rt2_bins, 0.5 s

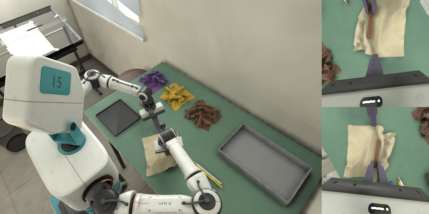R 406 -133 56, 15 19 -97, 83 -56 2, 13. L 473 19 34, -1 -31 -95, -94 33 -10, 0. Base. Camera 82 -532 1025, 40 52 -76, 74 -67 -7

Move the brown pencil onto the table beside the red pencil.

0 128 128 128 128 128 128 234 128 115 155 133 136 109 198 128 128 128
